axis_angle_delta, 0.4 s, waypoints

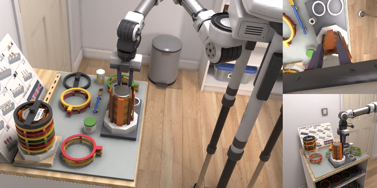R 580 60 199, 0 1 -100, -100 -2 0, 30. Base. Camera 470 1077 1005, 3 -77 -64, -99 -11 8

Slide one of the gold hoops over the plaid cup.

position: 0.0 -0.1 2.4
base: 0.0 0.0 0.0
